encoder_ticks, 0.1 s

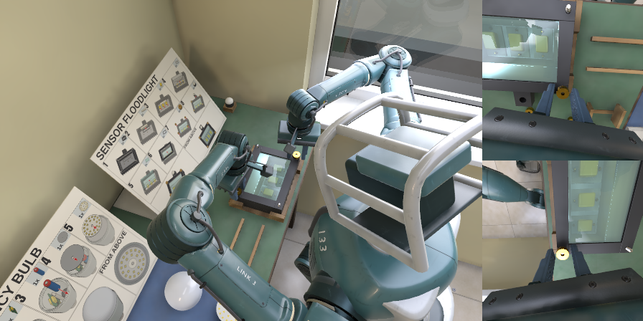R joints 95 68 -87 135 -83 94 -45, 317 -239 846, 0 0 -100, 92 39 0, 30. L joints 122 0 -119 93 -55 64 78, 399 -49 846, 0 0 -100, -4 100 0, 30. Torso joints 243. Base. Camera 77 351 1721, 34 -46 -82, -84 -54 -5
3130,2819,1055,3586,1100,3116,1532,30,3440,2052,691,3111,1418,2774,2940,30,243,0,0,2048

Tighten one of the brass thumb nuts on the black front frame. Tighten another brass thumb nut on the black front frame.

3119,2821,1067,3588,1099,3121,1208,30,3480,2029,647,3111,1477,2736,3232,30,243,0,0,2048
